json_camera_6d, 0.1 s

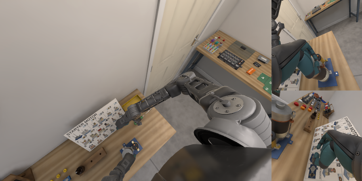R -96 273 816, 0 43 90, -88 43 -20, 5, tips 17 32 107, 18 62 108, 6 43 74, -10 40 66. L -31 457 688, 7 46 89, -59 73 -34, 1, tips 18 -35 106, 19 -55 108, 6 -46 62, -10 -43 56. Base. Camera 1027, 0 -43 -90
{"right": {"position": [-0.096, 0.273, 0.816], "rotation": [0.478, 0.792, -0.380, -0.878, 0.432, -0.205], "gripper": 0.005, "thumb": [0.017, 0.032, 0.107], "index": [0.018, 0.062, 0.108], "middle": [0.006, 0.043, 0.074], "ring": [-0.010, 0.040, 0.066]}, "left": {"position": [-0.031, 0.457, 0.688], "rotation": [0.805, 0.500, -0.320, -0.590, 0.733, -0.338], "gripper": 0.001, "thumb": [0.018, -0.035, 0.106], "index": [0.019, -0.055, 0.108], "middle": [0.006, -0.046, 0.062], "ring": [-0.010, -0.043, 0.056]}, "base": [0.000, 0.000, 0.000]}

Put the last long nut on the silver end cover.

{"right": {"position": [-0.096, 0.273, 0.816], "rotation": [0.478, 0.792, -0.380, -0.878, 0.432, -0.205], "gripper": 0.005, "thumb": [0.017, 0.031, 0.106], "index": [0.018, 0.062, 0.108], "middle": [0.006, 0.043, 0.074], "ring": [-0.010, 0.040, 0.066]}, "left": {"position": [-0.031, 0.458, 0.692], "rotation": [0.805, 0.500, -0.319, -0.590, 0.734, -0.337], "gripper": 0.000, "thumb": [0.018, -0.040, 0.103], "index": [0.020, -0.049, 0.105], "middle": [0.006, -0.046, 0.062], "ring": [-0.010, -0.043, 0.056]}, "base": [0.000, 0.000, 0.000]}
